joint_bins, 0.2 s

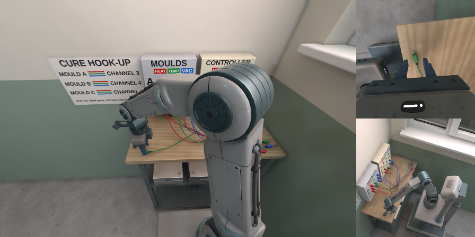R joints -23 14 21 112 -7 57 -42, 385 275 38, -1 -4 -100, 100 -2 -1, 40. Torso joints 319. Base. Camera 8 146 539, 76 -4 -65, -6 -100 0

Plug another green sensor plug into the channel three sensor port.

137 109 123 126 143 143 138 92 128 128 128 128
